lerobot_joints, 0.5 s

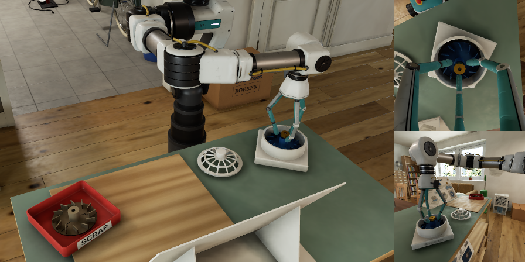R joints 104 7 -91 92 -84 89 -139, 445 137 79, 1 0 -100, 72 69 1, 38, tips 0 -25 199, 22 13 199, -22 13 200. Torso joints 258. Camera 1292 -591 826, -73 36 -58, 40 91 6
{"j1.pos": 103.9, "j2.pos": 7.3, "j3.pos": -91.2, "j4.pos": 92.0, "j5.pos": -83.8, "j6.pos": 89.4, "j7.pos": -139.3, "grip.pos": 22, "thumb_x.pos": 0.0, "thumb_y.pos": -25.4, "thumb_z.pos": 199.1, "index_x.pos": 21.7, "index_y.pos": 13.0, "index_z.pos": 199.1, "middle_x.pos": -22.4, "middle_y.pos": 12.6, "middle_z.pos": 199.9, "t1.pos": 258.1}

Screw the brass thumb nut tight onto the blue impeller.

{"j1.pos": 103.9, "j2.pos": 7.2, "j3.pos": -91.2, "j4.pos": 91.8, "j5.pos": -83.8, "j6.pos": 89.4, "j7.pos": -139.8, "grip.pos": 15, "thumb_x.pos": 0.0, "thumb_y.pos": -19.3, "thumb_z.pos": 199.1, "index_x.pos": 17.6, "index_y.pos": 10.2, "index_z.pos": 199.1, "middle_x.pos": -15.8, "middle_y.pos": 9.0, "middle_z.pos": 199.1, "t1.pos": 258.1}
